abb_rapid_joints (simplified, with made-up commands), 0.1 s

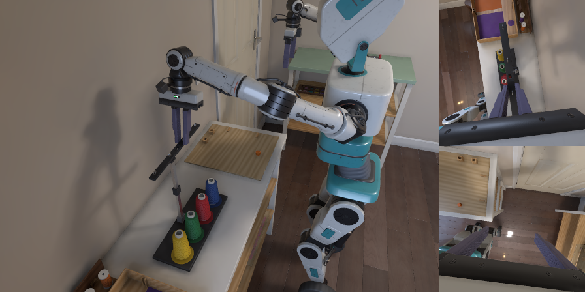R joints 137 68 -105 106 -65 112 -140, 367 -358 348, 0 0 -100, 0 -100 0, 128. L joints 131 40 -126 54 -72 104 95, 532 459 368, 0 17 -98, 100 1 0, 19. Torso joints 387. Base. Camera 88 1150 947, 33 -73 -60, -92 -39 -3
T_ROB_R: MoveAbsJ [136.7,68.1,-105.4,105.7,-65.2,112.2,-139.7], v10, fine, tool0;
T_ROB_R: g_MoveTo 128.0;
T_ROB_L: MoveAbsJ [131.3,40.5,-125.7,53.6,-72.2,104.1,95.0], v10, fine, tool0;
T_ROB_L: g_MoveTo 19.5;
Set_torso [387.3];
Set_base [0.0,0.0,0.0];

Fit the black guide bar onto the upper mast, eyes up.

T_ROB_R: MoveAbsJ [136.6,68.1,-105.4,105.7,-65.2,112.2,-139.8], v10, fine, tool0;
T_ROB_L: MoveAbsJ [128.3,37.7,-125.5,46.5,-72.3,103.9,91.0], v300, fine, tool0;
T_ROB_L: g_MoveTo 0.0;
Set_base [-0.1,0.0,0.0];
